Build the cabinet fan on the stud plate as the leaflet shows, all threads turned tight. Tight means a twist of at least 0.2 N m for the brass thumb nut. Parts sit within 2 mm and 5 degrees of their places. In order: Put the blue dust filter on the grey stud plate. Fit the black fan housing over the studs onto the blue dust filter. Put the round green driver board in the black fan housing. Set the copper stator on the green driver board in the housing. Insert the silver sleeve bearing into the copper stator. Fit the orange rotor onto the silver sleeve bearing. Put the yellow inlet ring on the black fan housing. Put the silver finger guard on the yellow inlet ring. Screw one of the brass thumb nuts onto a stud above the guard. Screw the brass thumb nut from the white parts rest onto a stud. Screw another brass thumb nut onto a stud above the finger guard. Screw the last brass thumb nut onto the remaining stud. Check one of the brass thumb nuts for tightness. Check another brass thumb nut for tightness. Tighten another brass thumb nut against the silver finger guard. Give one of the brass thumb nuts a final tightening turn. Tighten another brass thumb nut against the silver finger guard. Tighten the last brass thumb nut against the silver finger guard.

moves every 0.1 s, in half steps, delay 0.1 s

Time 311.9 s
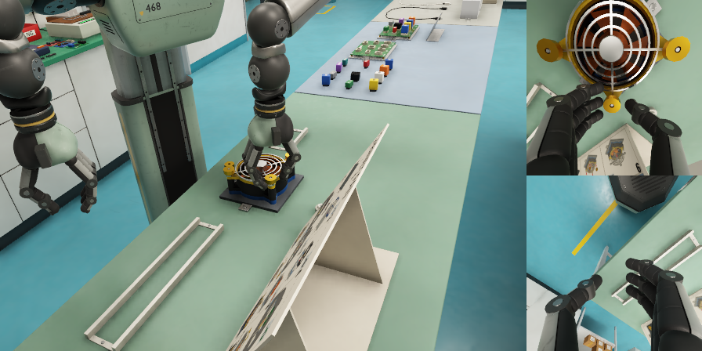C533 R408600398500600500593500537035t500473645i523525647m500525647r477524647e339515410 L494622442497600499595503530031t500525645i523476647m500476647r477477646e545524492

Re504498499 L501498502501388502500e499496498
L500498504503390501500e499500496
L500498504502390499500e495496493
L493498505500390500500e493494492
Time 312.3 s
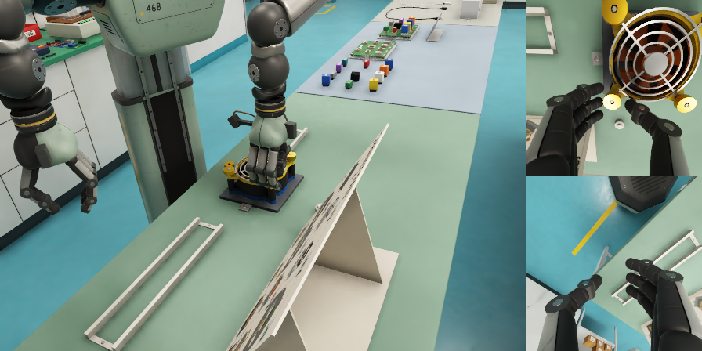C533 R409600398500600500593500537035t500473645i523525647m500525647r477524647e339515410 L495622442499600497542503590031t500525645i523476647m500476647r477477646e545523493

L497498503500390500500e495504493
L499500503502398499500
L499500503502436499500
L501498504500478500500
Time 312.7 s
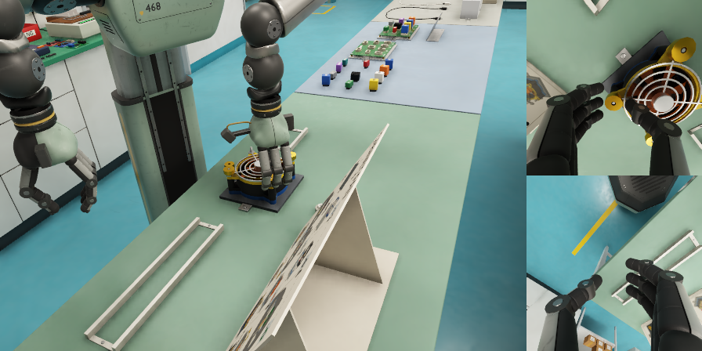C533 R408600398500600500593500537035t500473645i523525647m500525647r477524647e339515410 L494622442502600497468503595031t500525645i523476647m500476647r477477646e544524491

L501498502
hold
L499498503500500500500
hold
Lt500497500i500504499m500504499r500503500
Lt500496500i500506499m500506499r500504500
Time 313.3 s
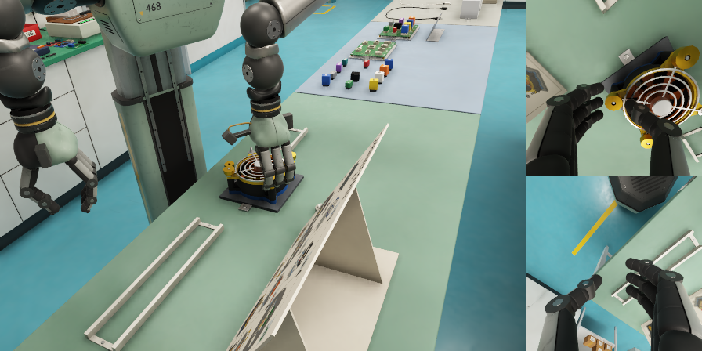C533 R408600398500600500593500537035t500473645i523525647m500525647r477524647e339515410 L494622442502600497464503593031t500525645i523476647m500476647r477477646e544525491

Lt500496500i500506500m500505500r500504500
Lt500496500i500504500m500504500r500504500
Lt500496500i500504500m500499500r500504500
Lt500496500i500503500r500504500
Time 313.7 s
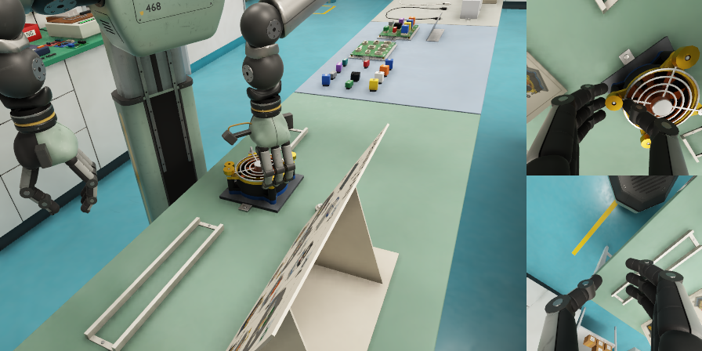C533 R408600398500600500593500537035t500473645i523525647m500525647r477524647e339515410 L494622442502600497464503593022t500521645i523482647m500481647r477481646e544525491

Lt500497499m500503500r500501500
Lt500489496i500505498m500508498r500504498
Lt500482492i500508497m500512497r500507497
Lm500511496r500507497
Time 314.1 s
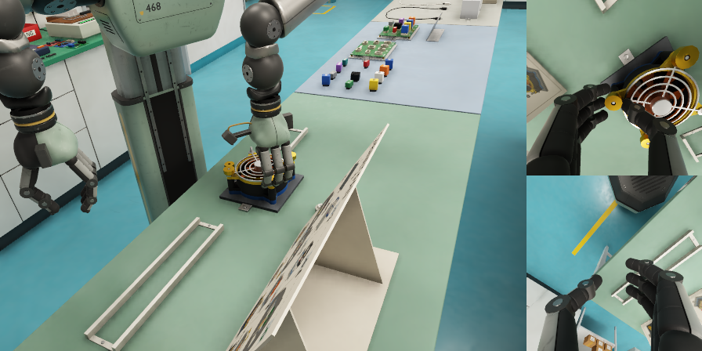C533 R408600398500600500593500537035t500473645i523525647m500525647r477524647e339515410 L494622442502600497464503593019t500518644i523487646m500481647r477485645e544525491

L501498502498510501500t500483493i500506498m500513496r500506498
L502498499498528501500t500485494
L502498499498556501500t500486495
L502498499498586501500t500488495i500500501r500500501e499474498
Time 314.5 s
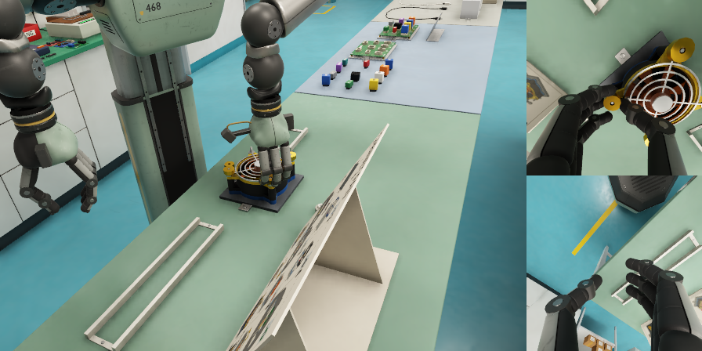C533 R408600398500600500593500537035t500473645i523525647m500525647r477524647e339515410 L494622442501600497478503598018t500516644i523493643m500480647r477492643e544525492

L502498499498606501500t500489496i500499501m500513496r500499501
L500498500498612501500t500491496i500498501m500511497r500498501
L498498501498610501500t500492497i500498501r500498501
L498498501498610501500t500493498i500497501m500510497r500497501e491472493
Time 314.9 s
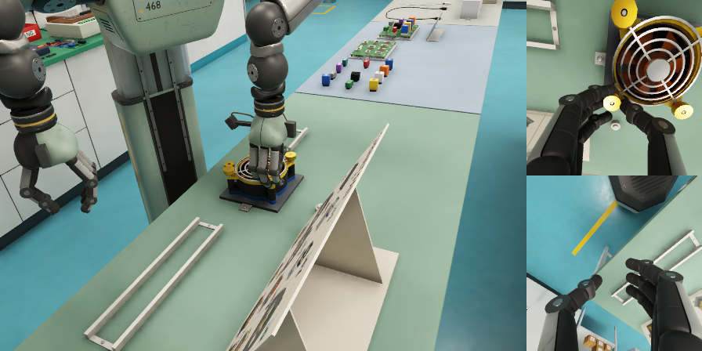C533 R408600398500600500593500537035t500473645i523525647m500525647r477524647e339514410 L495622442498600497553504585019t500516644i523492644m500479647r477491644e544520492

L496498501498610501500t500494498
L497496503497610499500t500495498
L497496503497612499500i500498500r500498500e482470488
L498498505500612500500
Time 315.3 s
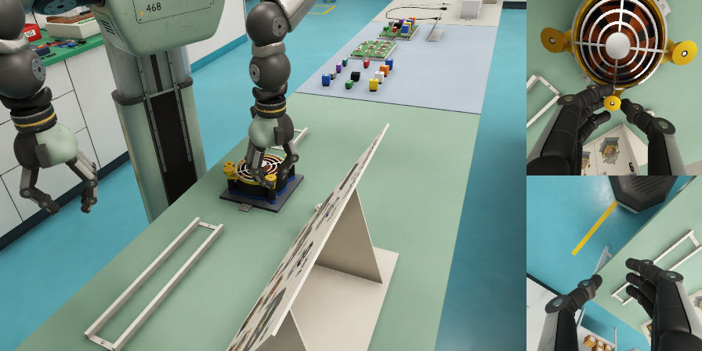C533 R409600398500600500593500537035t500473645i523525647m500525647r477524647e339515410 L495622441497600498598503519019t500517644i523490645m500480647r477489645e542514490

L498498505500610500500t500493498i500501500m500510497r500500501
L498498505498610501500t500491497m500511497r500501500e474468484
L498498505498612501500t500490497i500502500r500502500
L498498505497612499500
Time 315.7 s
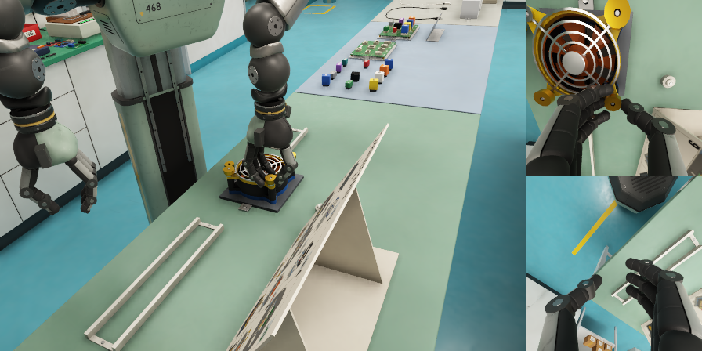C533 R408600398500600500593500537035t500473645i523525647m500525647r477524647e339515410 L494622441497600502580504441019t500518645i523490645m500480647r477488645e538507488

L500498504497608499500t500491497
L500498504500610500500t500493497i500499500m500509497r500499500
L500498506499610498500t500494498e476482488
L502498506497612499500t500495499i500498501m500508498r500498501
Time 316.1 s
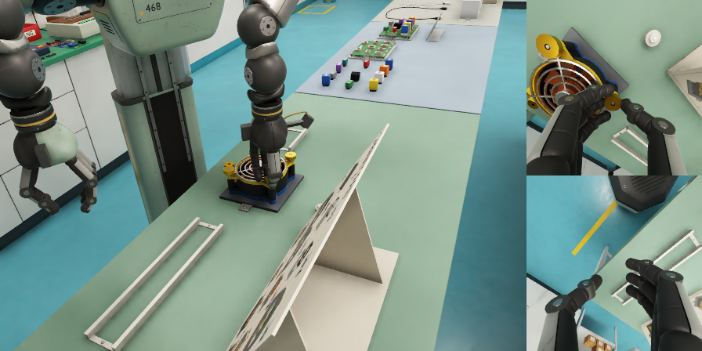C533 R408600398500600500593500537035t500473645i523525647m500525647r477524647e339515410 L494622441499600504512504401019t500518645i523491645m500480647r477489645e532501485

L502498506497612499500e489494494
L501498504497610499500t500495498e494500496
L501498504497610499500i500499500e494500496
L503498503497610499500t500496498i500499500m500507498r500499500e497504497
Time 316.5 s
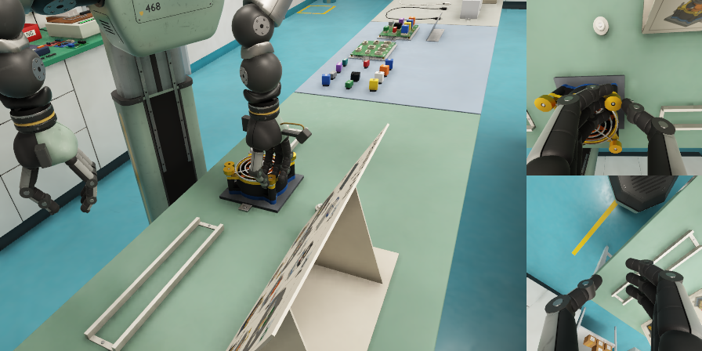C533 R408600398500600500593500537035t500473645i523525647m500525647r477524647e339515410 L494622442502600503435503424020t500518645i523489646m500481647r477487646e529499483

L503498503497610499500i500498500
L501498502498612501500i500499500e497498499
L501498502497612499500t500494498m500507498e497498499
L501498502497612499500t500491497i500502499m500508497r500501499
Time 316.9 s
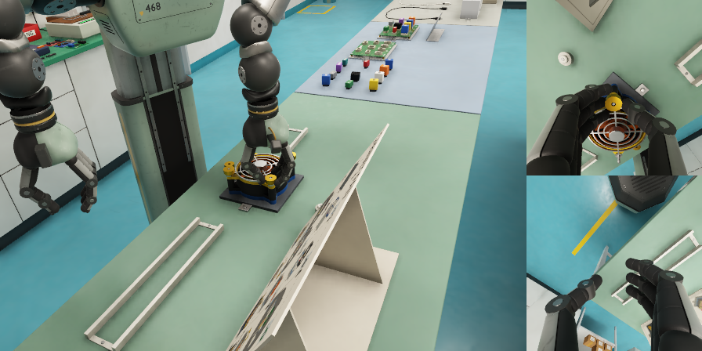C533 R408600398500600500593500537035t500473645i523525647m500525647r477524647e339515410 L494622442503600501400503497020t500519645i523488646m500481647r477486646e528498483

L500498500497610499500t500490497r500502499
L500498500498610501500m500509497
L500498500498586501500
L500498500498540501500i500501500
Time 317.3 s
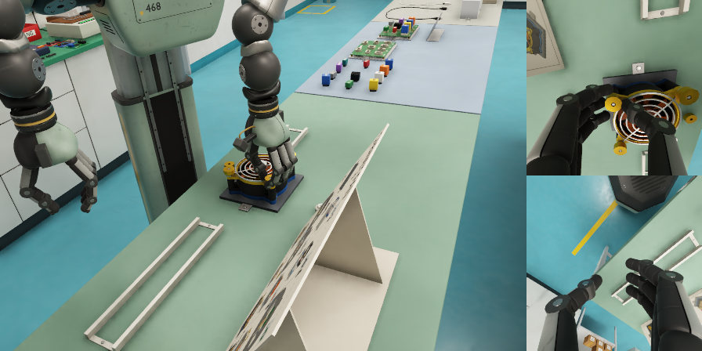C533 R408600398500600500593500537035t500473645i523525647m500525647r477524647e339515410 L494622442503600498428503570019t500518645i523489645m500481647r477488645e525493483

hold
L499496498500502500500t500492497
hold
Li500499500
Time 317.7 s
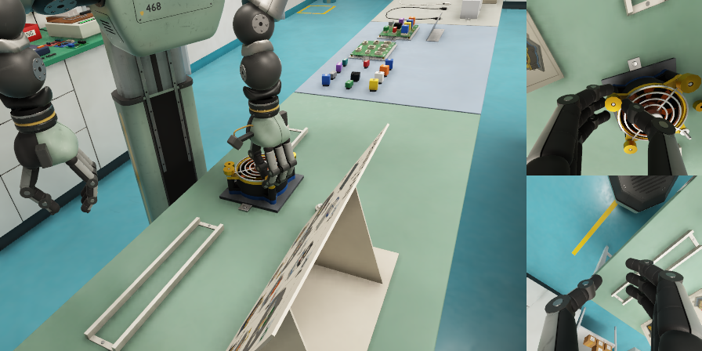C533 R409600398500600500593500537035t500473645i523525647m500525647r477524647e339515410 L494622442503600498436503577019t500518645i523490645m500481647r477488645e524492483

L498498501498496501500t500496499i500499500m500504499
L498498501498492501500t500499500i500501500m500500501
L499498498500484500500t500501500i500499500m500499500r500499500
L499498498500474500500
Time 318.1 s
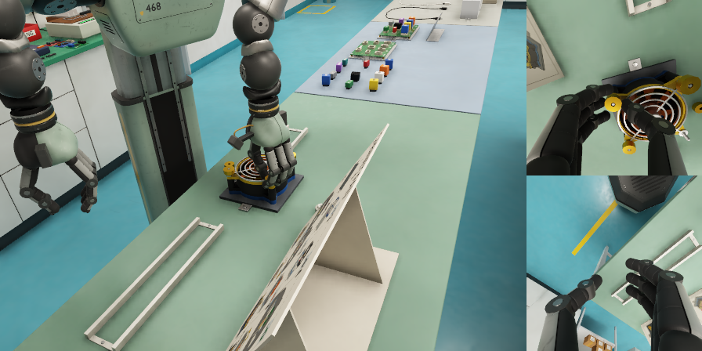C533 R408600398500600500593500537035t500473645i523525647m500525647r477524647e339515410 L494622442503600498434503575021t500519645i523490645m500480648r477488645e524492483

L498498501500452500500t500501499i500498500m500499499r500498500
L501498502500418500500i500498500r500498500
L501500502501398502500t500505499i500494500m500495499r500494500
L503500501503390501500t500506500i500490501m500495500r500492501e518528501
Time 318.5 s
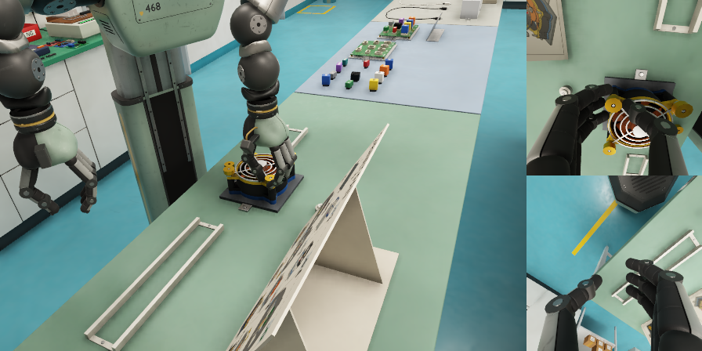C533 R408600398500600500593500537035t500473645i523525647m500525647r477524647e339515410 L494622441503600499407504537024t500521645i523488645m500479647r477486645e526495483

L503500503502390499500t500505500i500490501r500492501
L501498502502390499500t500502500i500493501m500499500
L503498501502388499500i500496501m500501500r500497501
L503500503502388499500r500498501
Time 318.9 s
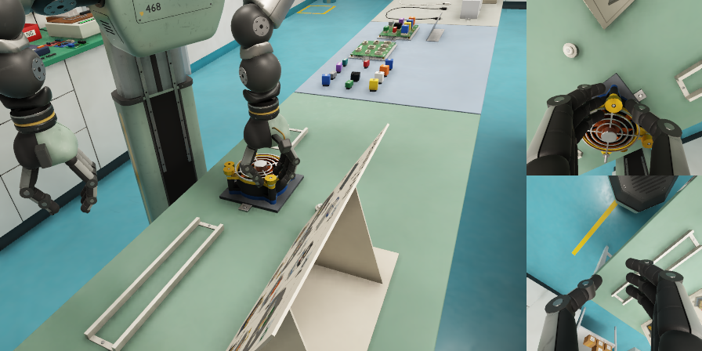C533 R408600398500600500593500537035t500473645i523525647m500525647r477524647e339515410 L494622441503600502409503458033t500526645i523478646m500475647r477478646e531502484

L504500505502388499500
L504498505500390500500m500501500
L504498505500390500500e519530510
L502500506502390499500
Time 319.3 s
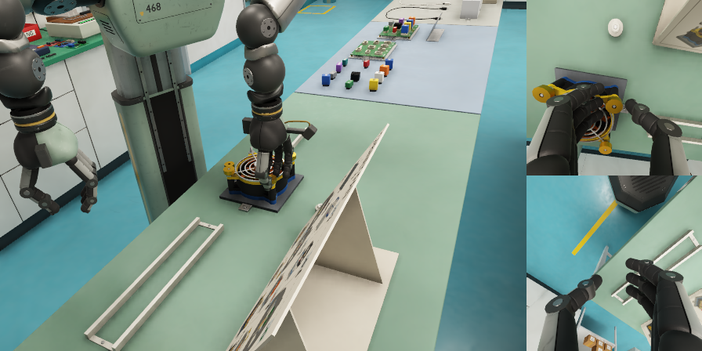C533 R408600398500600500593500538035t500473645i523525647m500525647r477524647e339515410 L495622441501600503471503404031t500525645i523477646m500476647r477477647e537509486

L502500506503390501500
L500500506503390501500
L502498506502392499500e515526511
L500498506502390499500
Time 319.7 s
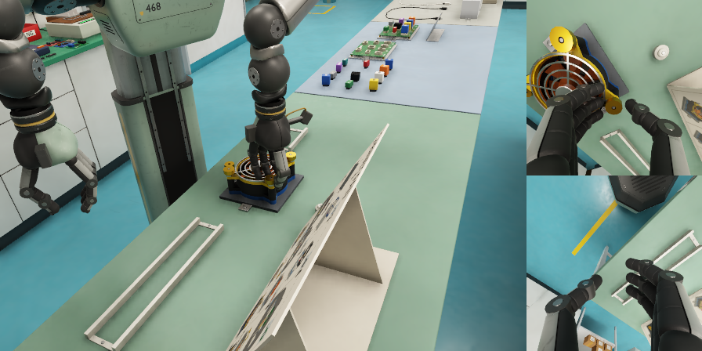C533 R408600398500600500593500537035t500473645i523525647m500525647r477524647e339515410 L495622442498600503550504413031t500525645i523477646m500476647r477477647e541517489

L499500507502388499500
Re504500499 L499500507500390500500e510518509
Re504500499 L498498505500390500500e504502505
L495498504502390499500
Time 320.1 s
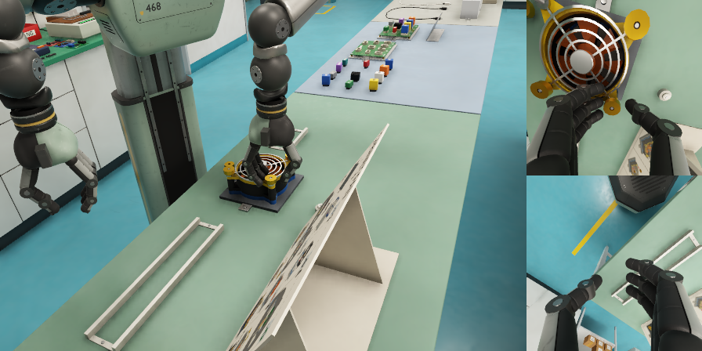C533 R408600398500600500593500537035t500473645i523525647m500525647r477524647e339515410 L495622443496600500597504478031t500525645i523477646m500476647r477477647e544522492

L497498503502388499500e504522505
Re501496497 L497500503502388499500e500506500
L496498501500390500500e499500496
L494498502500392500500e496500495
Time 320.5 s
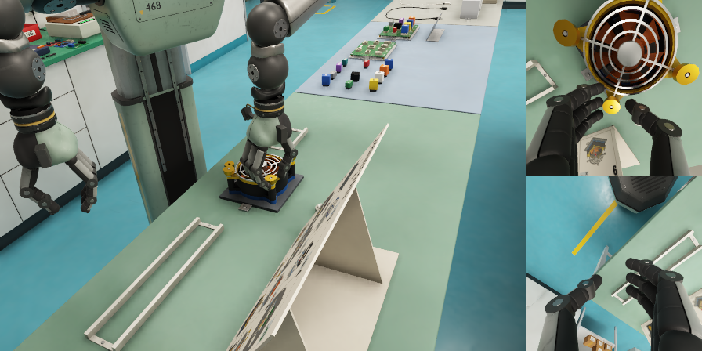C533 R408600398500600500593500537035t500473645i523525647m500525647r477524647e339515410 L494622443498600498582503558031t500525645i523477646m500476647r477477647e545523493

L496498501503392501500e494496491
L487498505503390503500e491504489
L477498507501388504500e488498487
Re506494498 L467498505500390504500e485504484
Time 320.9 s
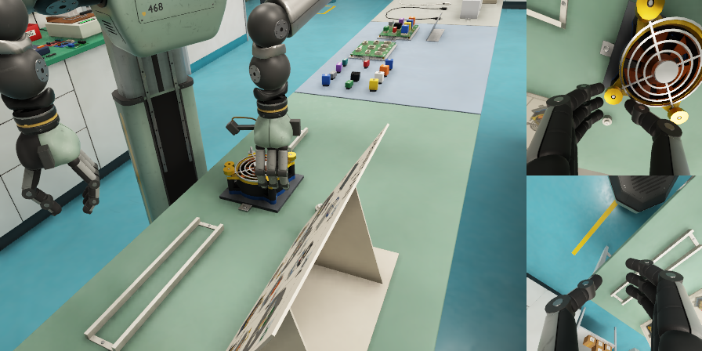C533 R410600398500600500593500538035t500473645i523525647m500525647r477524647e339515410 L495622442500600497514503599031t500525644i523477646m500476647r477477647e545523492

L491500499500412500500e494508490
L502502499502456499500e496514495
hold
hold
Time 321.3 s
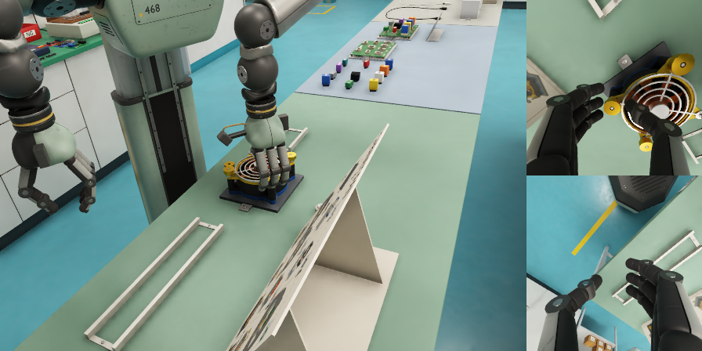C533 R408601398501600500593499537035t500473645i523525647m500525647r477524647e338515411 L492622441502600497465503594031t500525645i523477646m500476647r477477647e542524490

L503498503498500501500
hold
hold
hold
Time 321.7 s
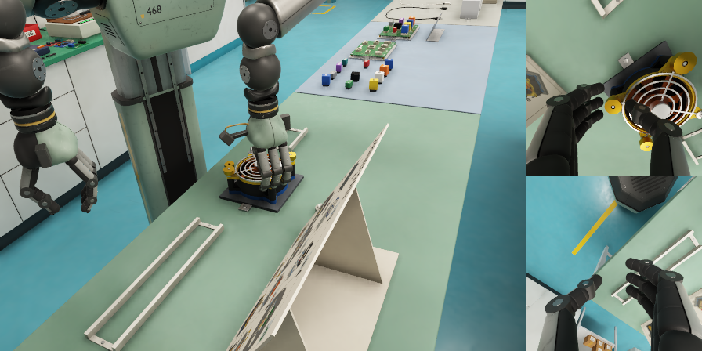C533 R408600398500600500593500538035t500473645i523525647m500525647r477524647e339516410 L493622441501600497465503593031t500525645i523477646m500476647r477477647e543524490

Lm500501500r500501500
Lt500497500i500504500m500505500r500504500
Lt500493500i500507500m500508500r500508500
Lt500490500i500510500m500510500r500510500
Lt500489500i500505500m500506500r500505500
